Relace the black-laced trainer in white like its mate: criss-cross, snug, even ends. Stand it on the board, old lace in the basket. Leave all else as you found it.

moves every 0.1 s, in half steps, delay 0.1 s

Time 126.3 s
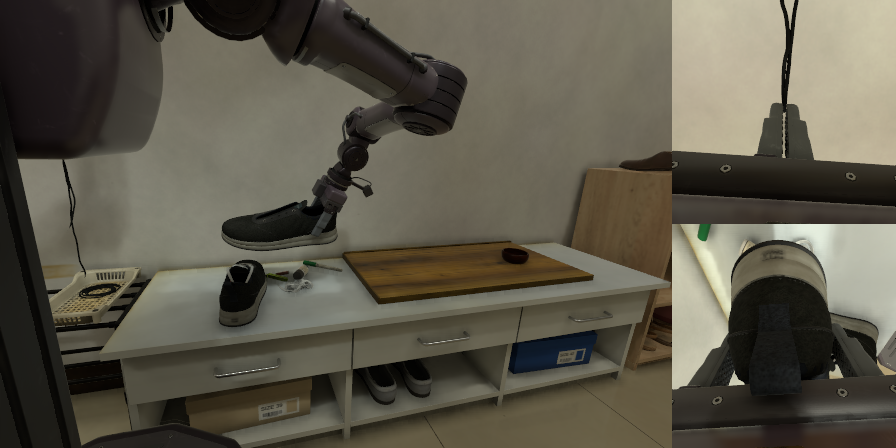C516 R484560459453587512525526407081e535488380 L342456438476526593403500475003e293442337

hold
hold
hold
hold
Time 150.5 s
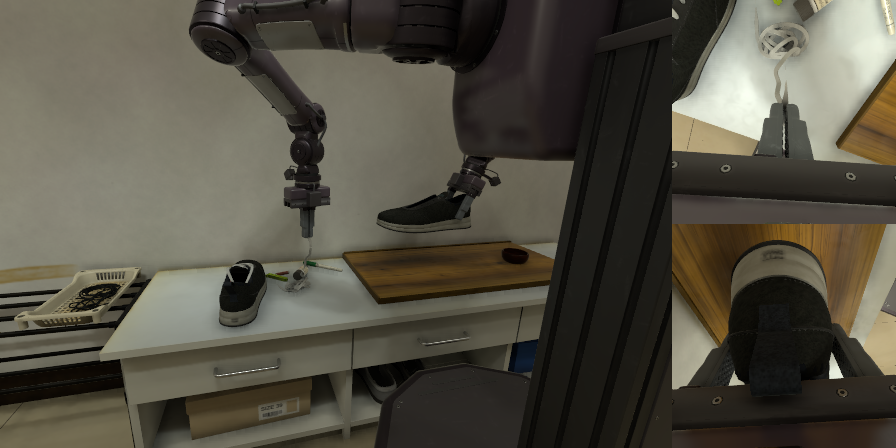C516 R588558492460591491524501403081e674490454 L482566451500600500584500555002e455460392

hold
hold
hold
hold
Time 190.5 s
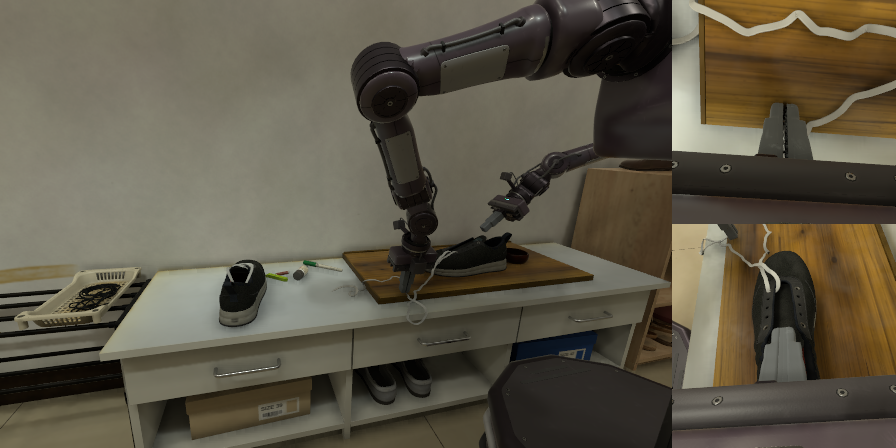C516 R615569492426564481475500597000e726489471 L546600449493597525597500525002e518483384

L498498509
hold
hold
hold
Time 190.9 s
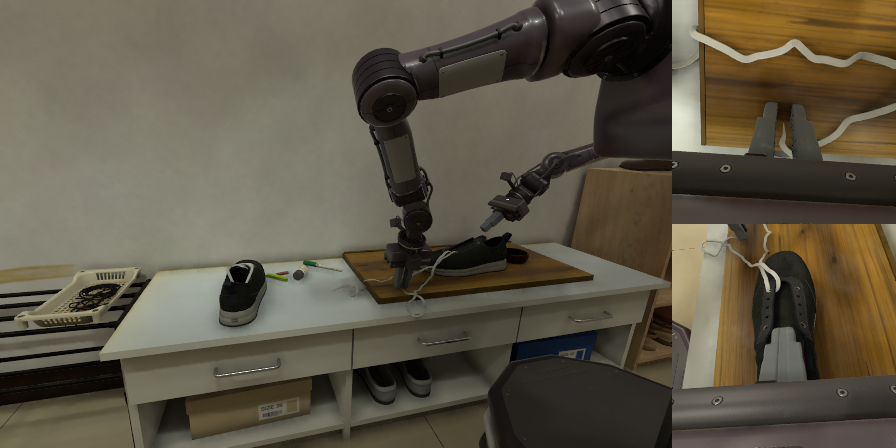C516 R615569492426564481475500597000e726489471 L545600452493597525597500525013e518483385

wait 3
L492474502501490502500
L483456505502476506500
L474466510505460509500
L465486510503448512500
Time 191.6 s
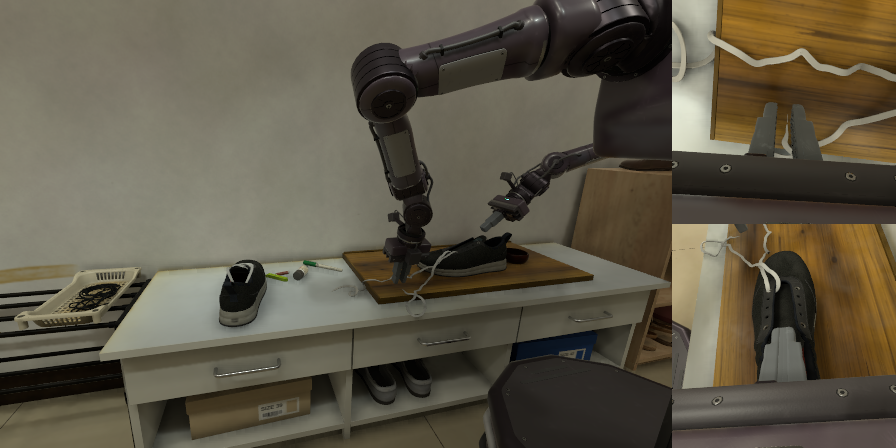C516 R615569492426564481475500597000e726489471 L542595453488596525593502537013e518482384

L462496511503442512500
L459498510503440512500
L460498507504440513500
L461498509506440513503e515522545
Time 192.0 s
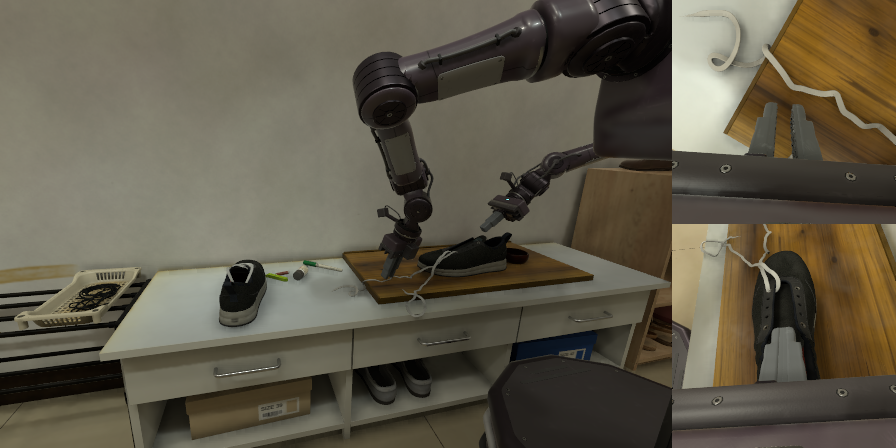C516 R615569492426564481475500597000e726489471 L534594455470594518567508574013e520486390

L461498509506440513500
L461496509504440513500
L464496506503440512500
L464496506503440512500
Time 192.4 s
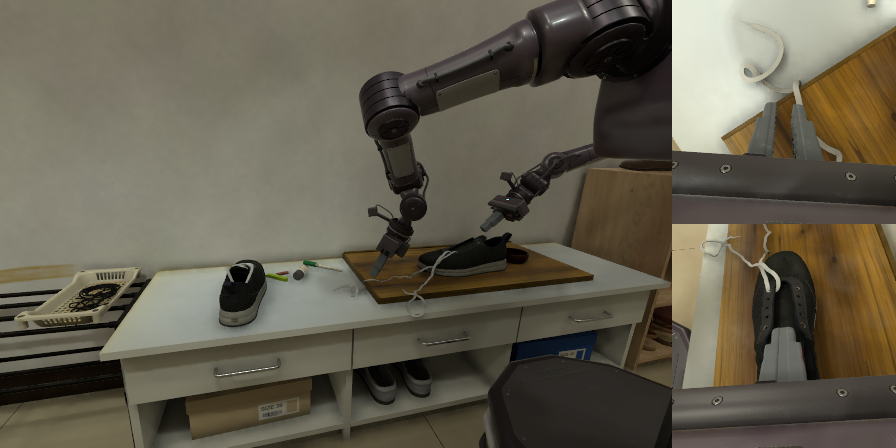C516 R615569492426564481475500597000e726489471 L525594458456590504527509596016e524492400

L464496506504440513500
L466496506504440513500
L466498506506440513500
L467498508506440513500
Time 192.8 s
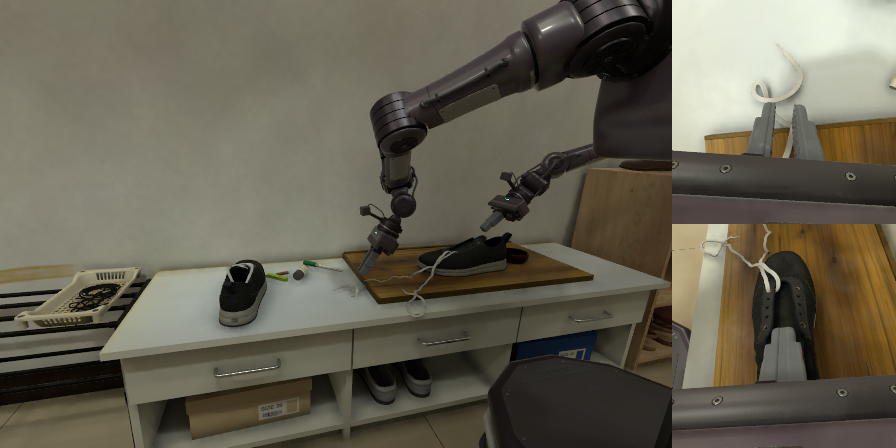C516 R615569492426564481475500597000e726489471 L517593459450585484480506598016e532497410

L469496507503442512500
L472496504503446512500
L482496501502466508500e533498542
hold
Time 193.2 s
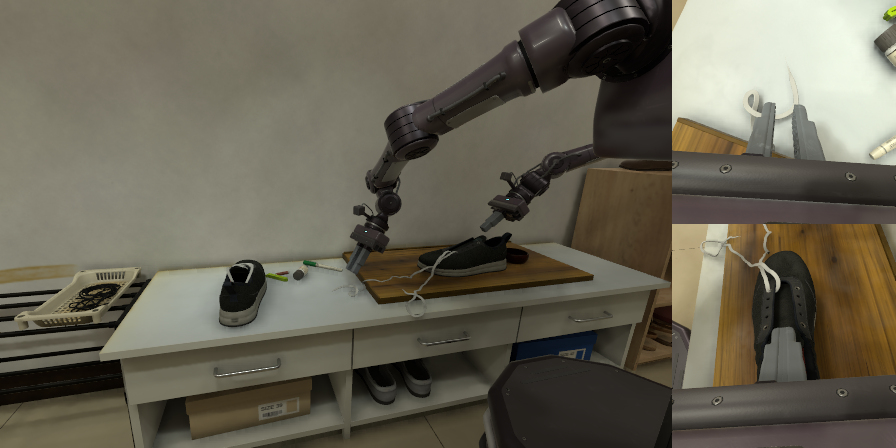C516 R615569492426564481475500597000e726489471 L510593461454582466442501581016e540498421

hold
hold
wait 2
L499498498
hold
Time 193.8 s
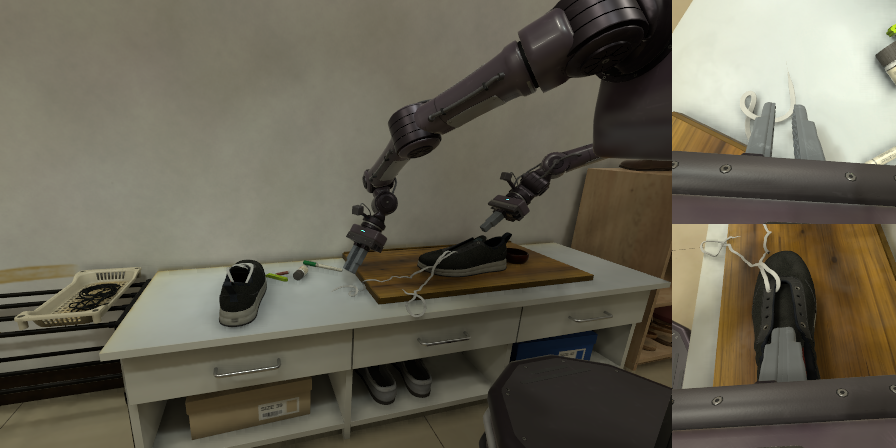C516 R615569492426564481475500597000e726489471 L510593461454582466441500580016e540498421

hold
L501498498
hold
L499500498501498502503
L490508495497492505500
L483518491493486506500
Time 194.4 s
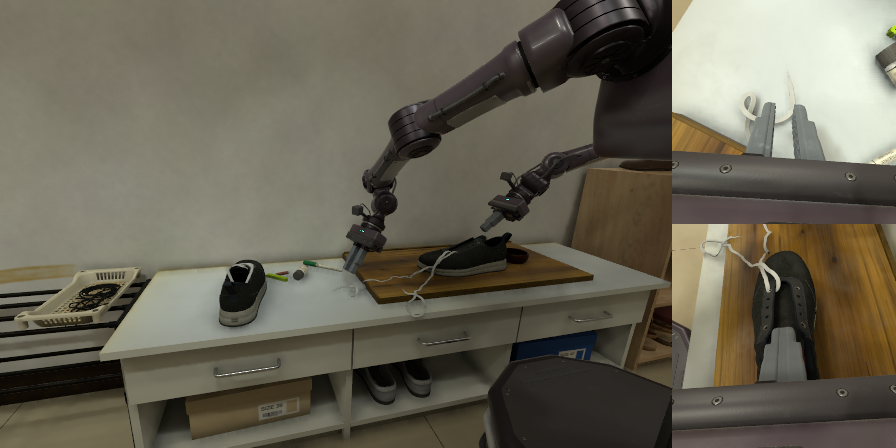C516 R615569492426564481475500597000e726489471 L509594460454581465439500580016e542499423

L478520490492484509500
L477516499495486510500e582516553
L480514495495488510500e575512543
L489520482492488509500e535514513
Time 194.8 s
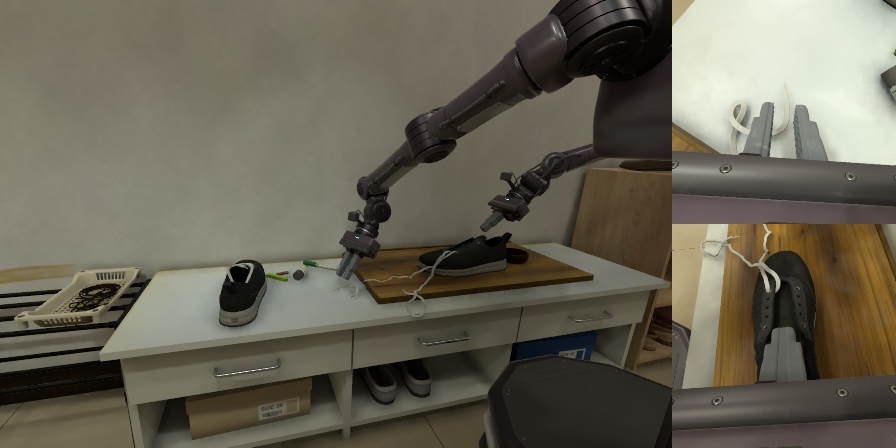C516 R615569492426564481475500597000e726489471 L504598460453577456431499572019e557502433

L488518481493488506500e498518486
L482512482493486506500e494516485
L486512487495490506500e501516489
R502498499 L496516493497496503500e505518488
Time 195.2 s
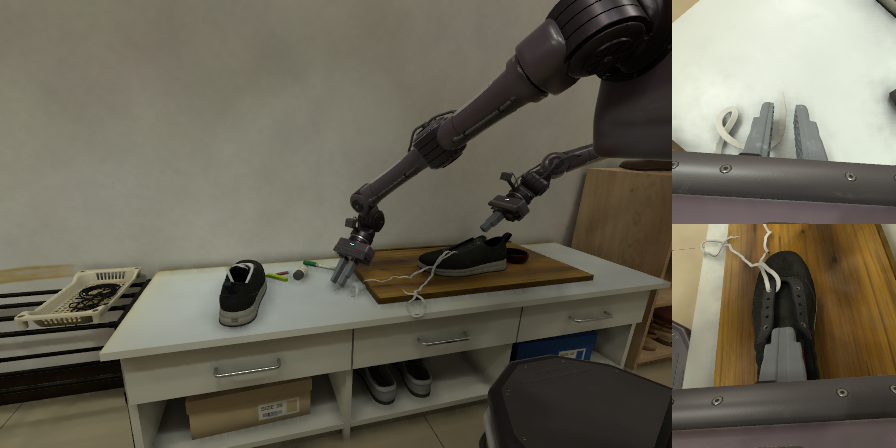C516 R615569492426564481475500597000e726489471 L501602457455572447424500565019e557505431

L499512496e503516489
hold
hold
hold
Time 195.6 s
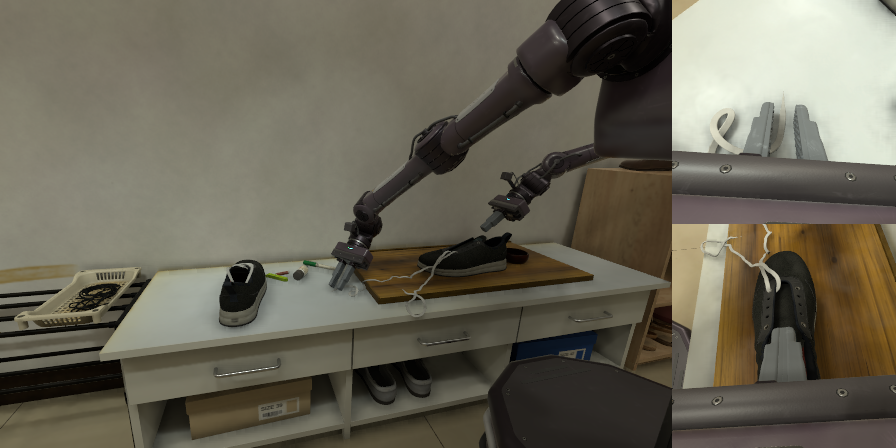C516 R616569492426564481475500597000e726489471 L500604457454570445423500564019e557507429

L501502498502500499500
L501502498502500499497e495508491
Le495508489
hold
hold
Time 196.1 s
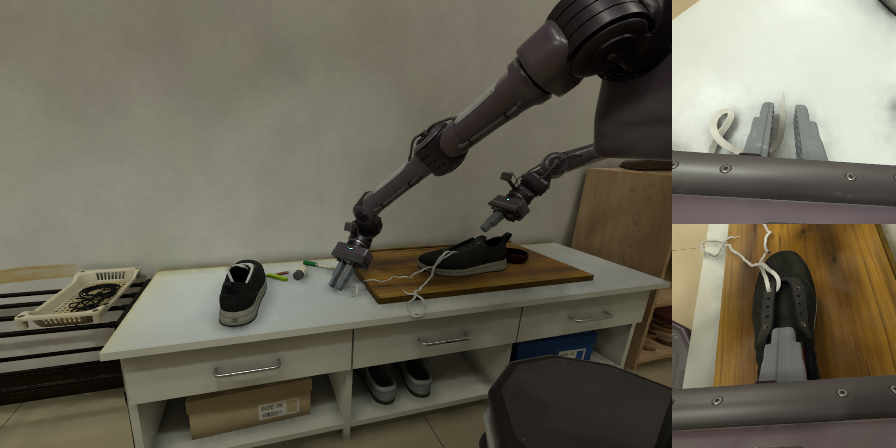C516 R616569492426564481475500597000e726489471 L500604457454570445423500564019e556507428

L501502498502500499497
hold
L501502496502502499497
hold
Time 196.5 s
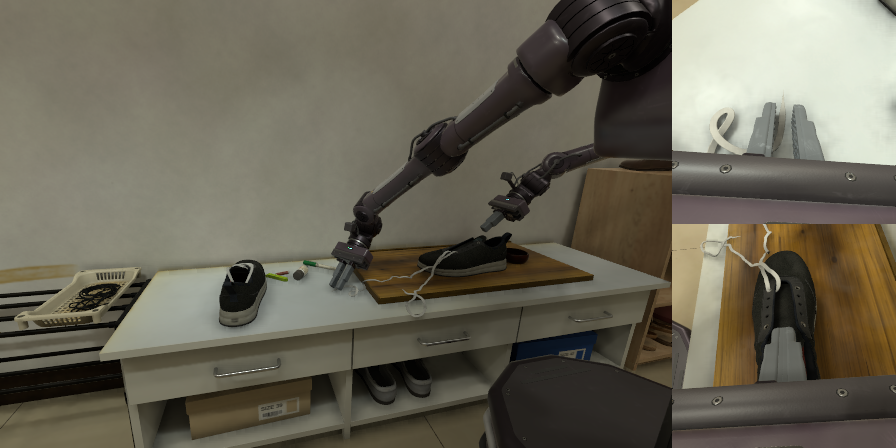C516 R616569492426564481475500597000e726489471 L500604457454570445423500564012e556507428

L501502496502500499497
hold
L501502498502500499497
hold
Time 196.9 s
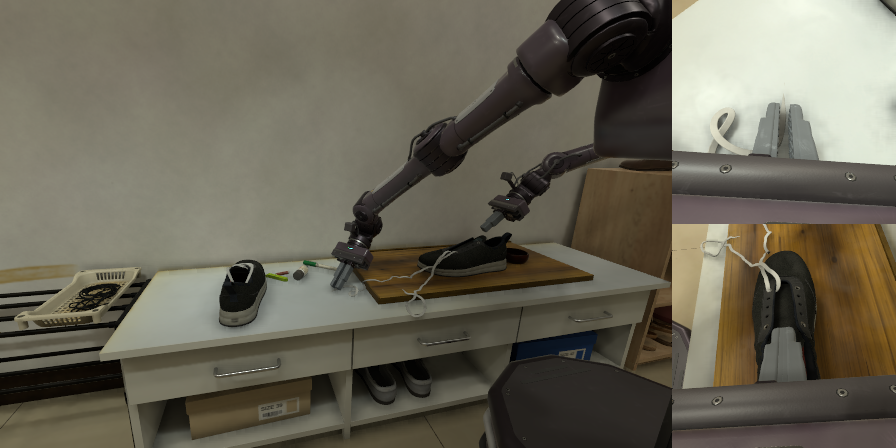C516 R616569492426564481475500597000e726489471 L501604457454570446423500564003e556507428

L499502496500500500497
hold
L501502496
hold
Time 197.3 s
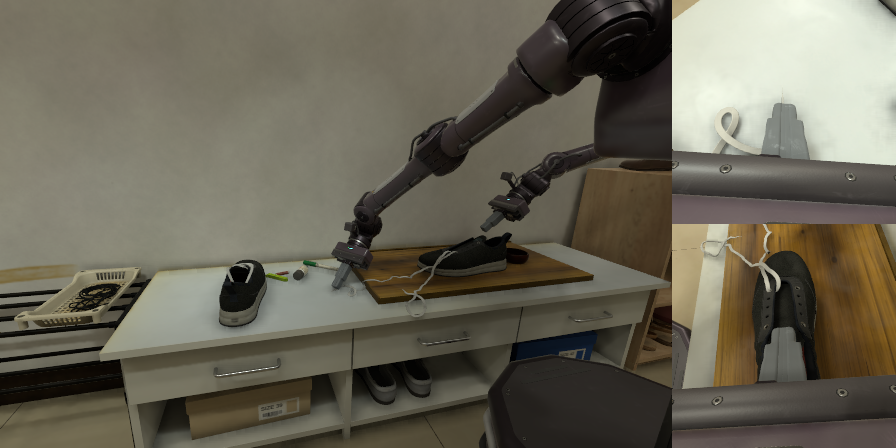C516 R616569492426564481475500597000e726489471 L500604457454570445423500564000e557507428

hold
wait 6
L501498496502502499515
L501496496e490506488
L501496496502500499500e490506488
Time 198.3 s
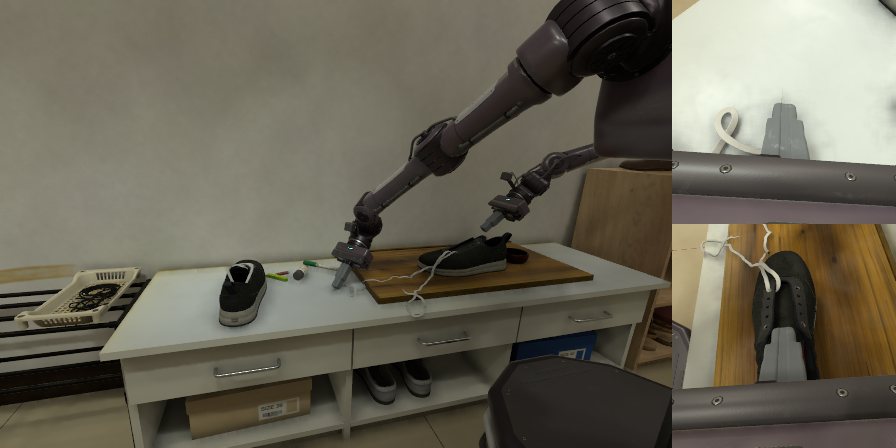C516 R616569492426564481475500597000e726489471 L500604457454570445424500564000e556508427

L501494498502500499514e496502495
L505482503e493502492
L510472507e488506487
L508480506e493506492
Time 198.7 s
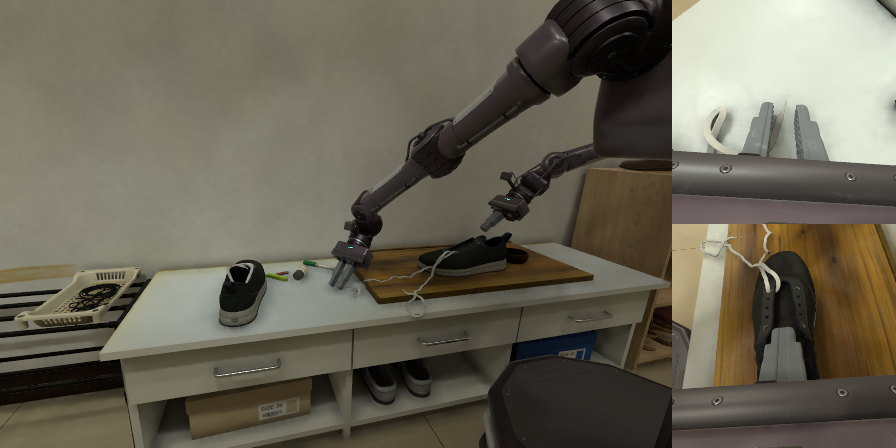C516 R616569492426564481475500597000e726489471 L501602457454571446424500564020e553509425

hold
L503496497
hold
hold
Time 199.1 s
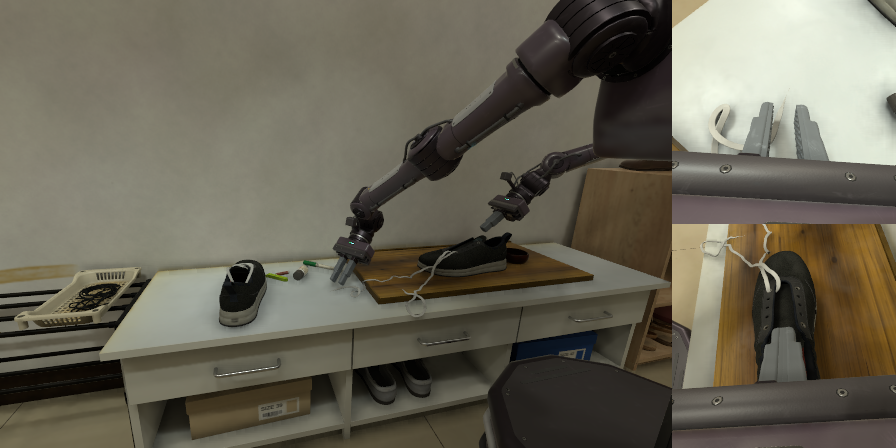C516 R615569492426564481475500597000e727489471 L501601458454571446424500564020e552509424

hold
hold
L503496497
hold
L503496497
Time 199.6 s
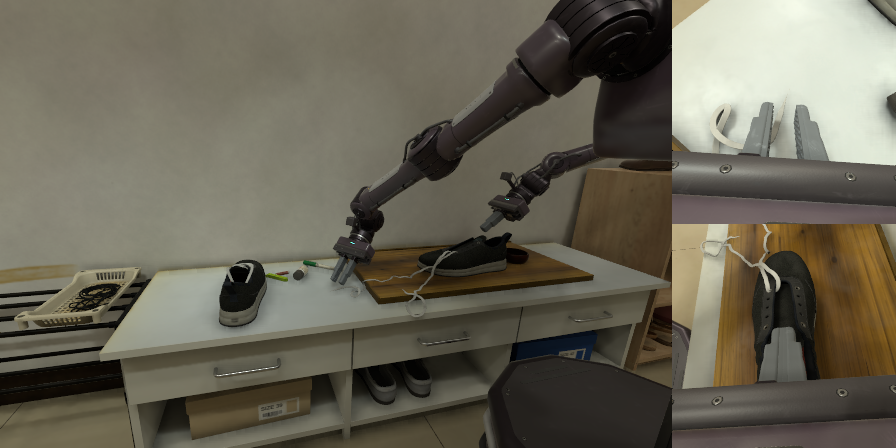C516 R616569492426564481475500597000e727489471 L502601458454571446424500565020e552509424

L503496497
hold
hold
L501500496500516500500
L500504494500534500500
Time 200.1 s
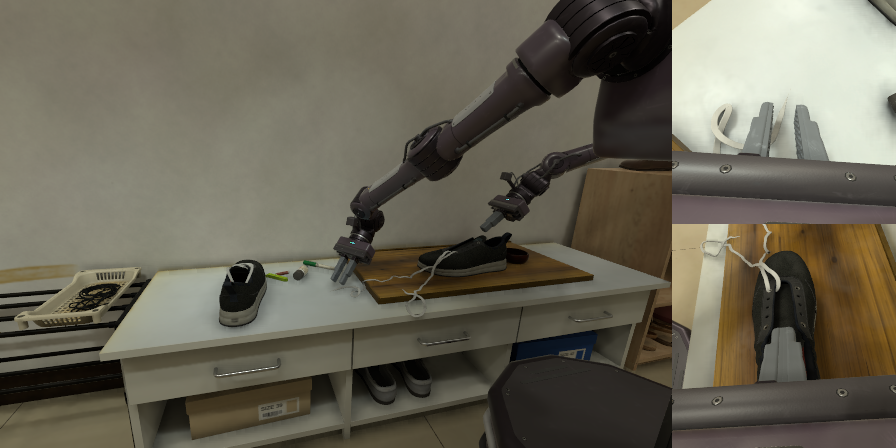C516 R616569492426564481475500597000e726489471 L502600458453571447425500566020e551510422

L502506491500536500500
L502508493500532500500
L503512495500520500500
L501512498500506500497
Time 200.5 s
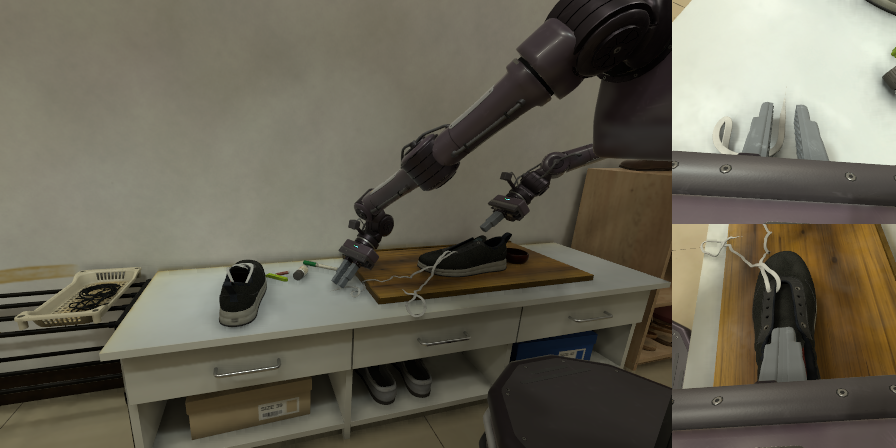C516 R616569492426564481475500597000e726489471 L502603457441571460444500583020e546514412

L500506500
hold
hold
L502498499500500500497
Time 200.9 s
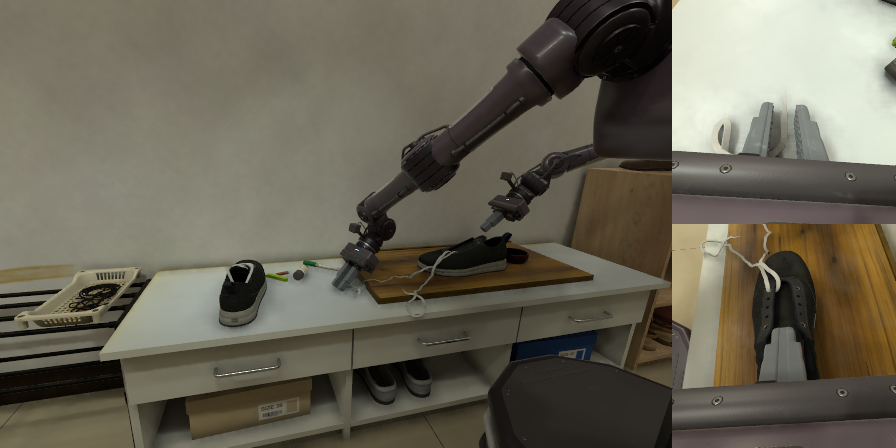C516 R616569492426564481475500597000e726489471 L502604457441571461444500583017e547514413

hold
L501498498500500500497
hold
L501498498502500499497
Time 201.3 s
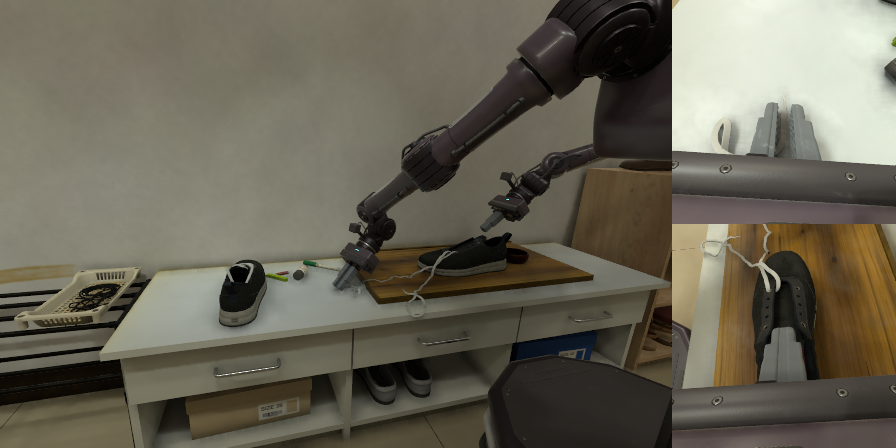C516 R616569492426564481475500597000e726489471 L502604457441570461445500583011e547514413

hold
L501498498500500500497
hold
hold
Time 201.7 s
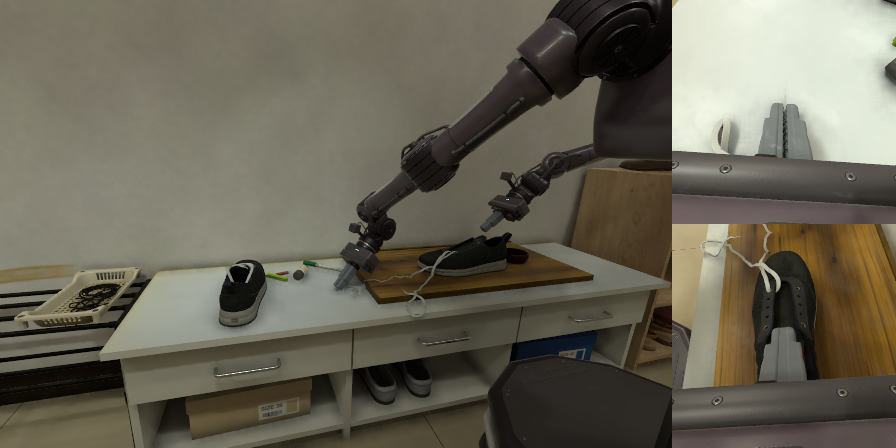C516 R616569492426564481475500597000e726489471 L502604457441571461445500583001e547514413

hold
hold
hold
L500500500
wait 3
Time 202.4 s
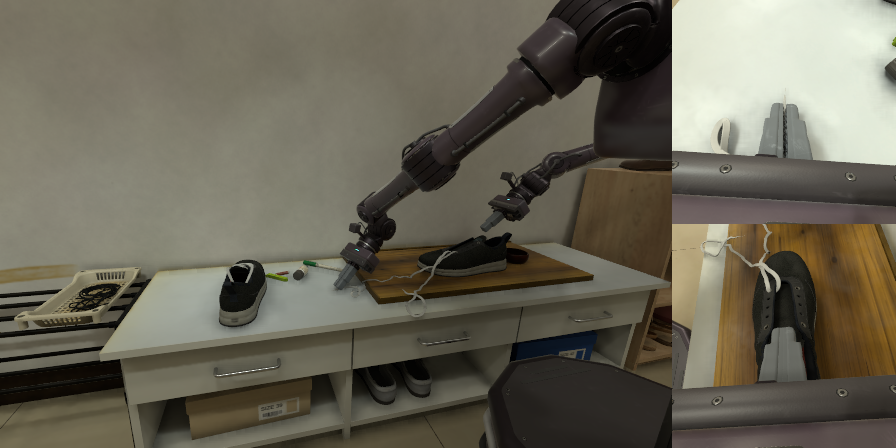C516 R616569492426564481475500597000e726489471 L502604457441571461445500583001e547514413

Le505490517
Le507482531
L501502498e511480536
Le513482536
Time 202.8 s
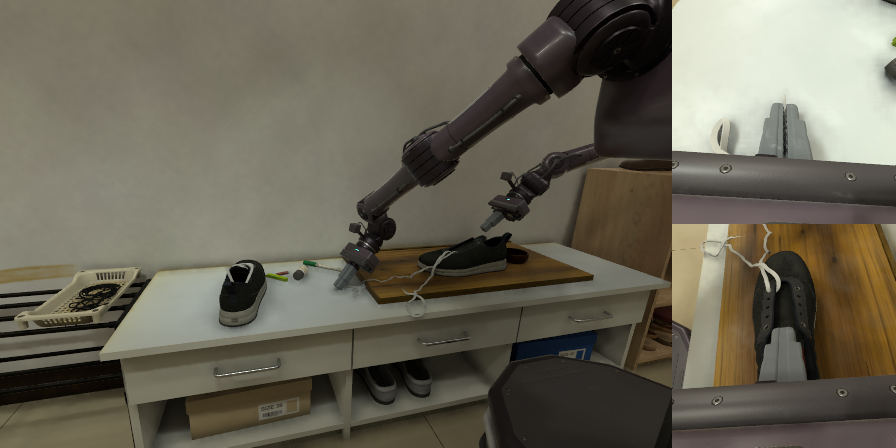C516 R616569492426564481475500597000e726489471 L502604457441571461445500583001e548511418

Le516484535
Le520486532
Le522488531
Le523490529
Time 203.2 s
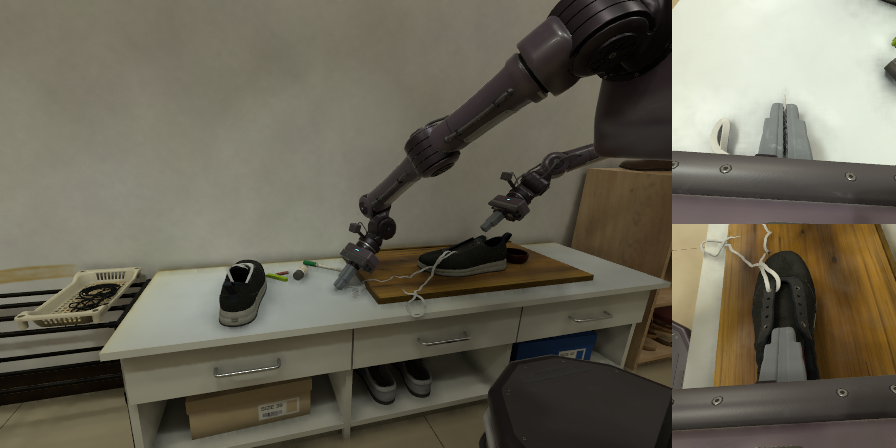C516 R616569492426564481475500597000e726489471 L502604457441570461445500583001e551507424

Le524492526
Le528494525
Le530498523
Le533502520
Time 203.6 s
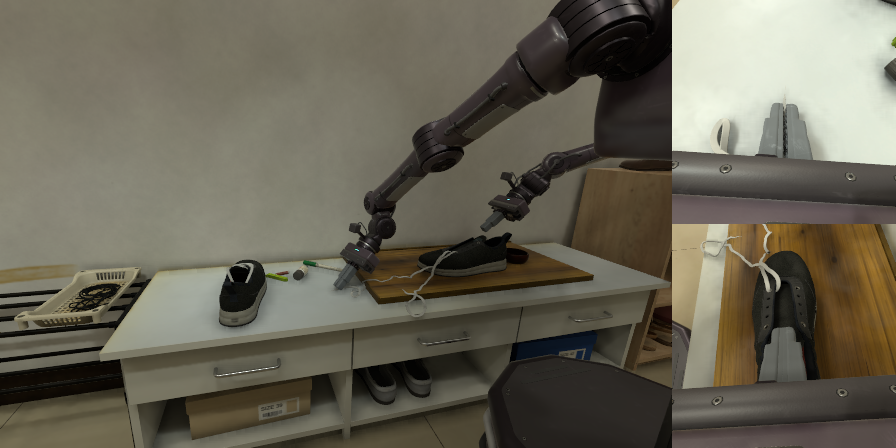C516 R616569492426564481475500597000e726489471 L502604457441570461444500583001e556506429

Le534504517
Le536508515
Le535510513
L502494501
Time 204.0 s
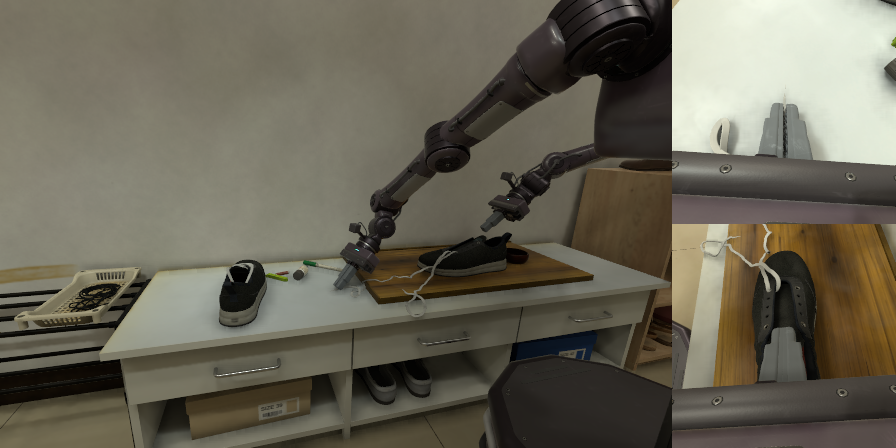C516 R616569492426564481475500597000e726489471 L502604457441570460444500583001e562506433

L502480499
L498466494
L500460492e454458501
R504498499 L496452495501500498500
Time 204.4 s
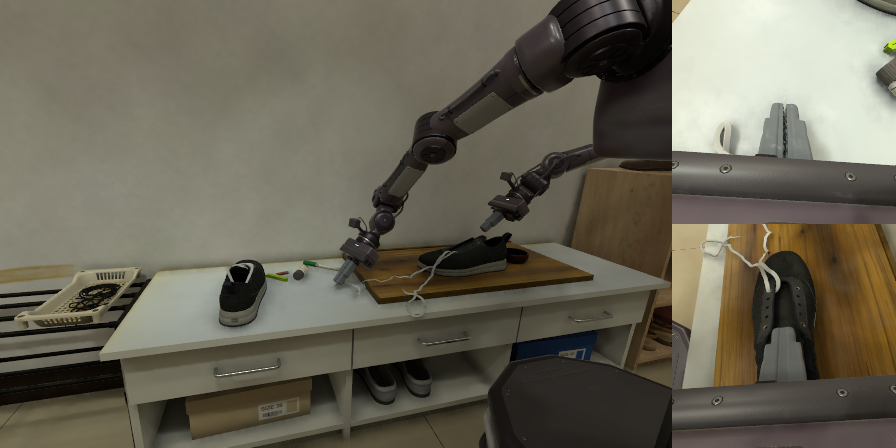C516 R615569492426564481475500597000e726489471 L502599457441571461445500583001e552498432

L486440496507504494500
L477432494512506490500
L467422493518508482500
L458418493520512477500
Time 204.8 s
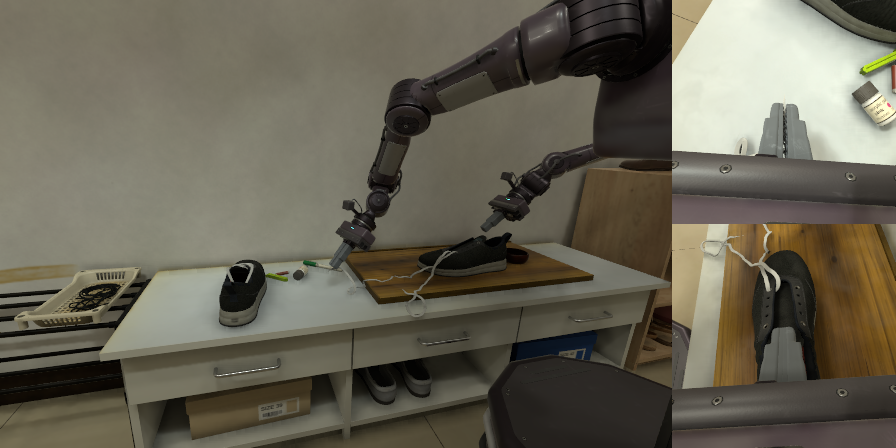C516 R616569492426564481475500597000e727489471 L496584456446578470448497585001e532481421

L454414493523514479500
L457414494525514478500
L458414498524512476500
L461414503522512477500
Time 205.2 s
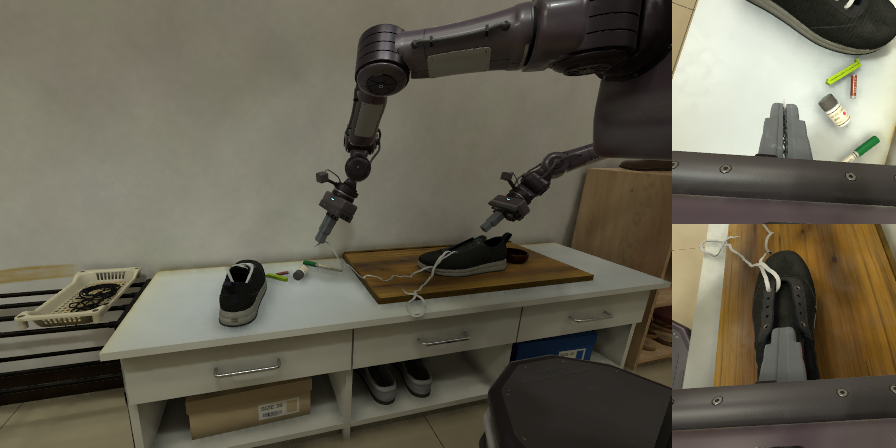C516 R616569492426564481475500597000e727489471 L486565455458590490456489589001e518467397

L473414516525514478500
L491416532525514478500
L507420552524514476500
L517422566524512476500
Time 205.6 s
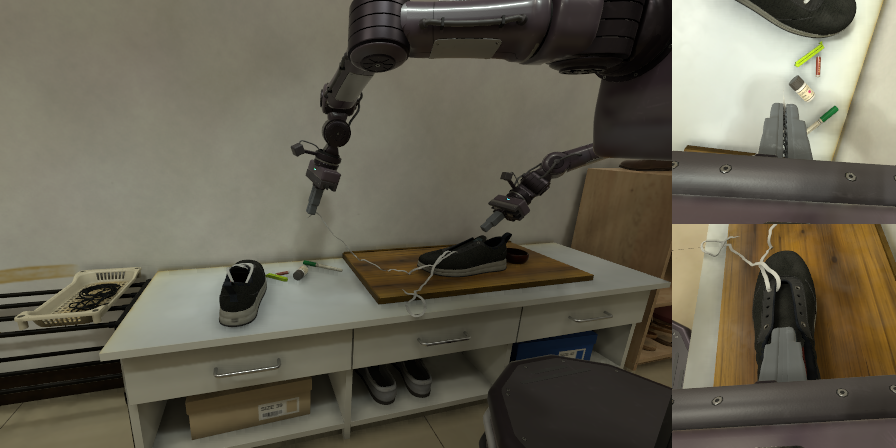C516 R616569492426564481475500597000e727489471 L483547463475596512463479590001e516463384

L523422570524512476500e503480510
L525420572526514476500
L525418572526514476500
L529424569526514476500
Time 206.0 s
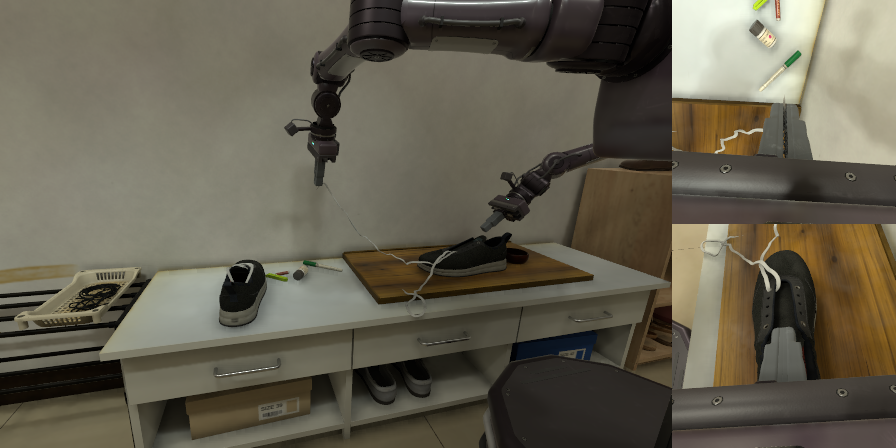C516 R616569492426564481475500597000e727489471 L488530479496595532467469589001e516459387

L534436565526514476500
L542458557520508477500
L556492540504490478500
L566524526489474476500
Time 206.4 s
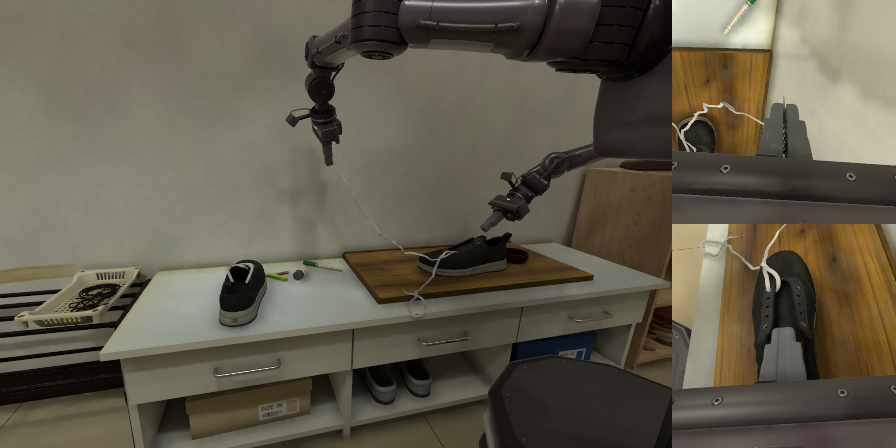C516 R616569492426564481475500597000e727489471 L497521491513589543463464586001e517459392

L576548517483468476500
L581562512482466474500
L582566509482466474500
L582564509483468476500
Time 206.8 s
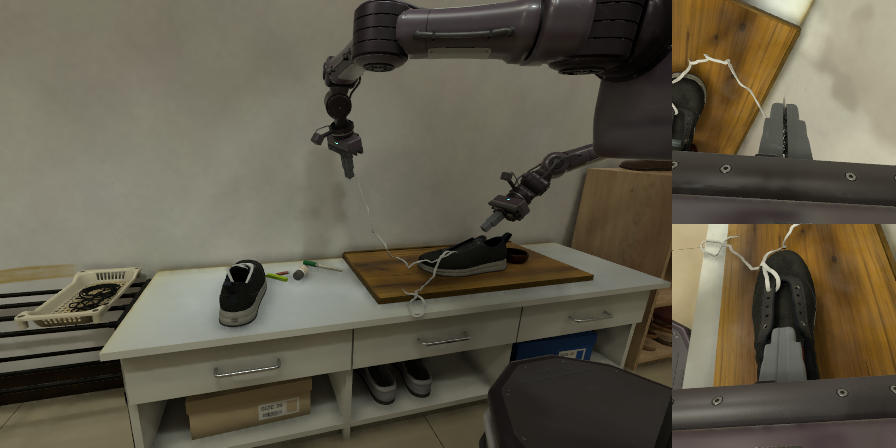C516 R616569492426564481475500597000e727489471 L515534495521591535437485576001e518463398

L582564509483468476500
L582562509483468476500
L584562511483468476500
L582562511482468474500
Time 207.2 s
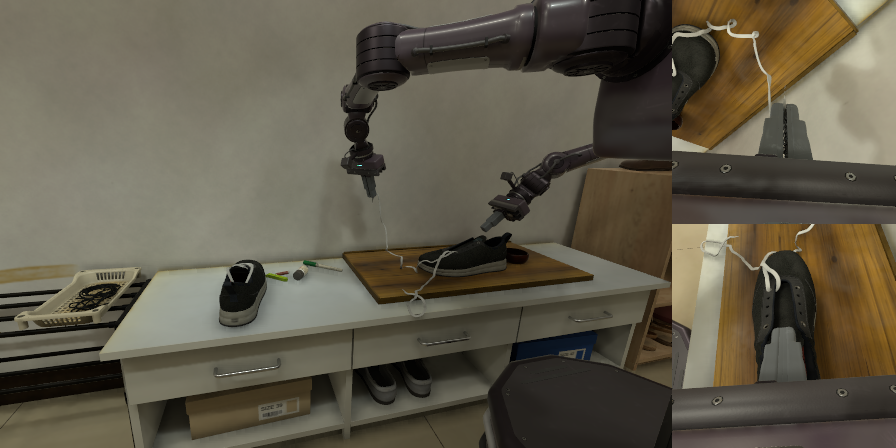C516 R616569492426564481475500597000e727489471 L533549497530591529420508559001e520470404

L582564511482468474500
L584562511483468476500
L584556509483468476500e522536531
L585548504483466476500
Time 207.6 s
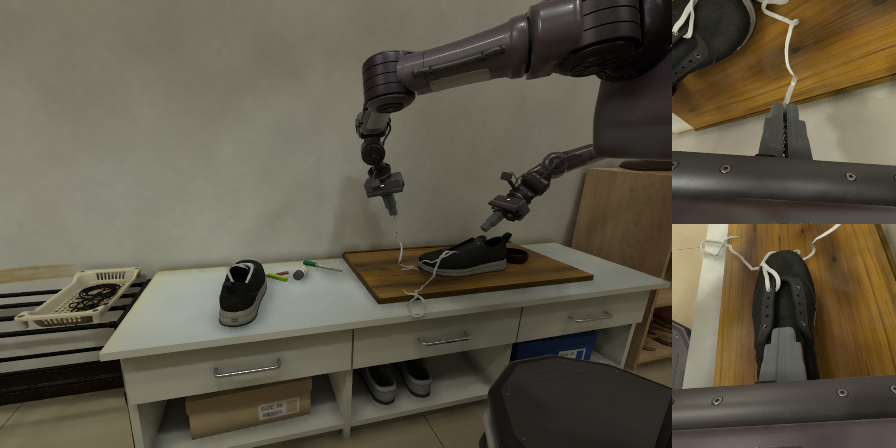C516 R616569492426564481475500597000e727489471 L551563500541588525412531535001e525479411

L587536497481460477500
L590522488479456477500
L591508482479454477500
L586504479481456478500
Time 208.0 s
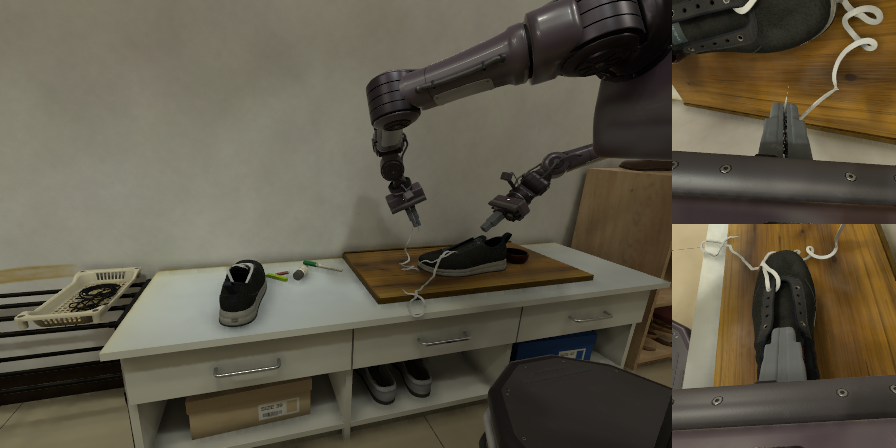C516 R616569492426564481475500597000e727489471 L571569498548584525413550499001e526487410

L567512480487468485500
L547522482491482492500
L531530487497492497500
L518530491499498498500
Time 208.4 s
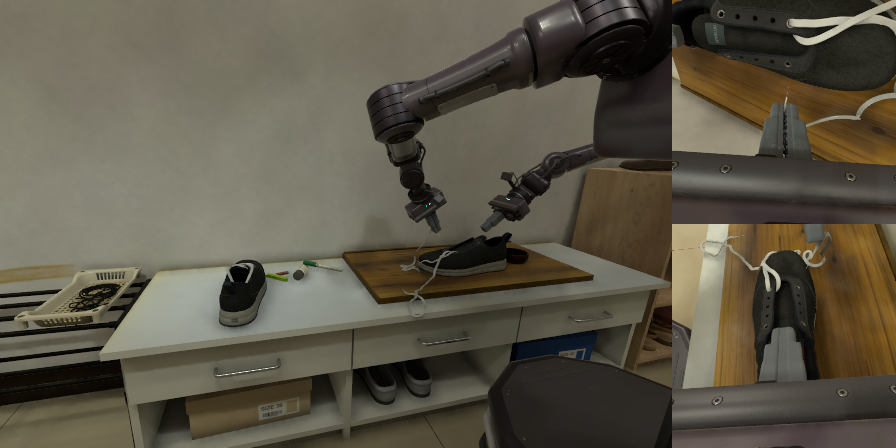C516 R616569492426564481475500597000e727489471 L582573495550582528419555481001e527492407

L508516491e504502505
L503502497
hold
hold
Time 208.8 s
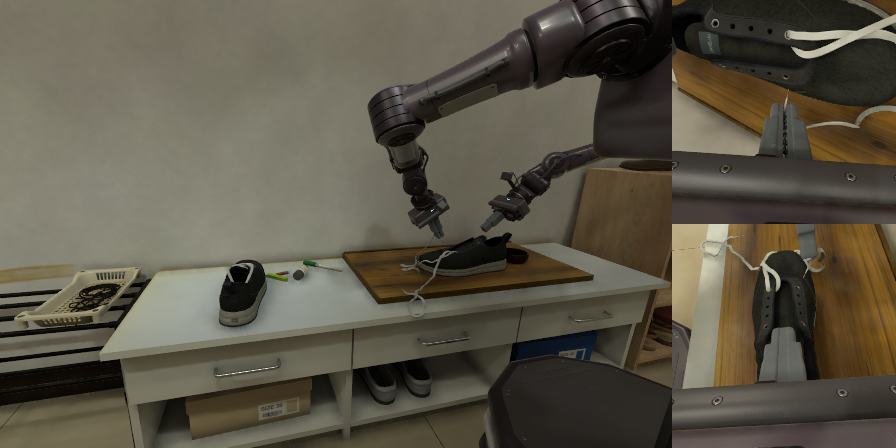C516 R616569492426564481475500597000e727489471 L583576494550582528419556481001e528492407

hold
hold
hold
hold
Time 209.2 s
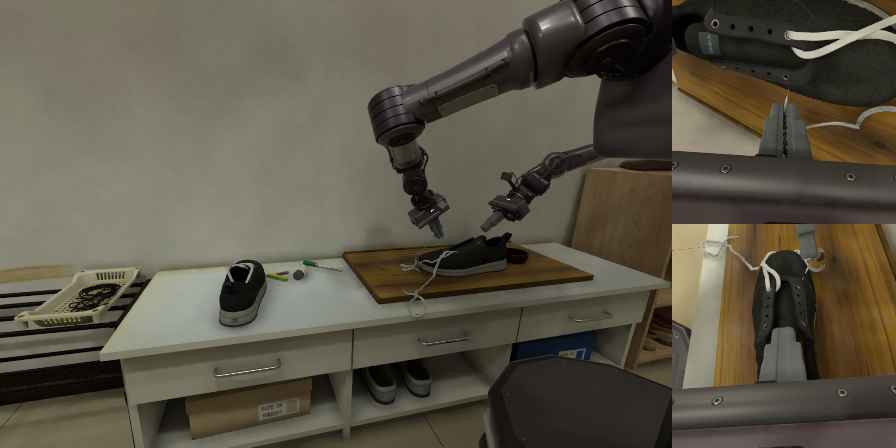C516 R616569492426564481475500597000e727489471 L583576494550582528419556481001e528492407

L505496496
L511494495
hold
L503498497
L503502497
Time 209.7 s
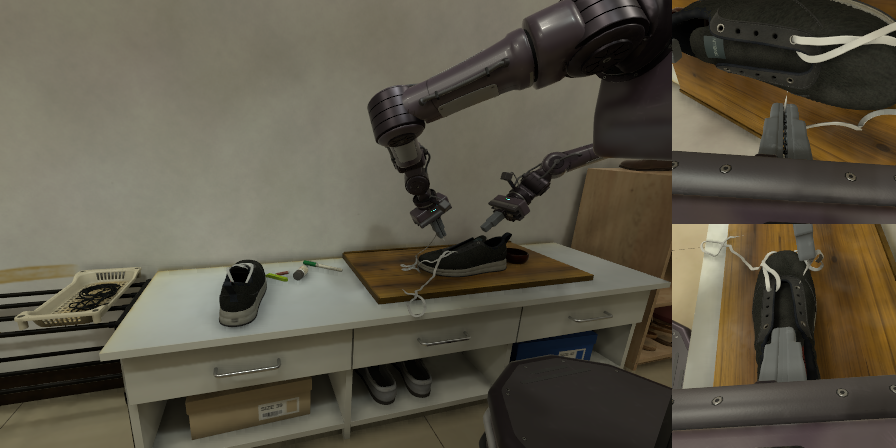C516 R616569492426564481475500597000e727489471 L585575493550582528419556481001e527492407

L507506494
L508510493
L507508496
L503504497
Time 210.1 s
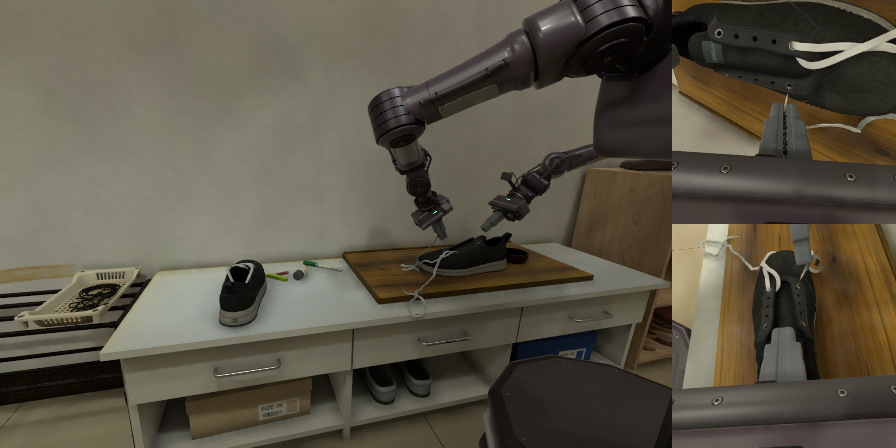C516 R616569492426564481475500597000e727489471 L586577492550582528419556481001e528493407

hold
hold
hold
R493508496505500482500
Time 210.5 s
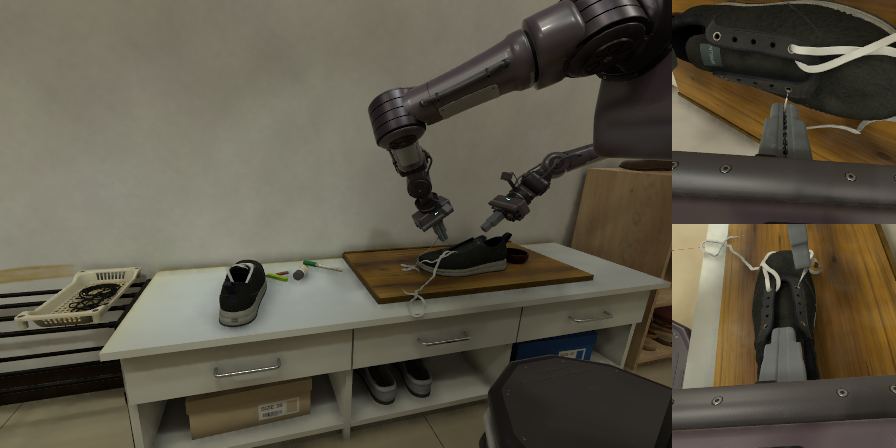C516 R616569492426564481475500597000e727489471 L586577492550582528419556481001e528494407

R486516496510500462500
R484516494512500455500
R488516495512500455500
R493518496511500459500 L502498499
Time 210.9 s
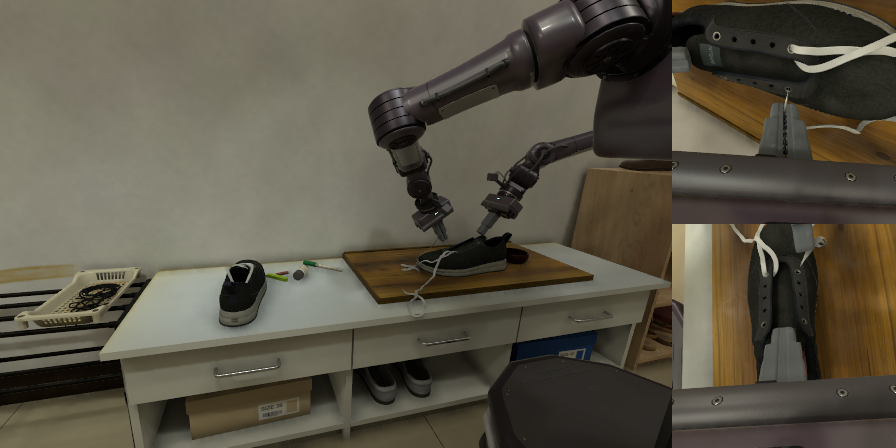C516 R613573491449585486475501597000e713484477 L586577492550582528419556481001e528494407

R495520497511500466500
R500526500506500479500
R504532501
R508538500
